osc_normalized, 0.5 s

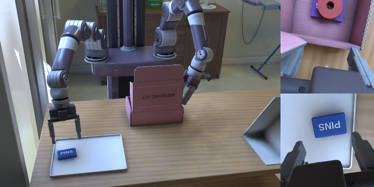R 644 -340 825, 29 5 -96, 15 -99 -1, 84. L 432 174 843, -1 -41 -91, -100 1 0, 80. Base. Camera 1639 -242 1514, -87 16 -46, 18 98 1

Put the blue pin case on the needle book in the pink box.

[0.122, 0.011, -0.075, 0.003, 0.004, -0.012, -0.80, -0.002, 0.001, 0.001, 0.000, 0.000, 0.000, -0.71, 0.000, 0.000, 0.000]
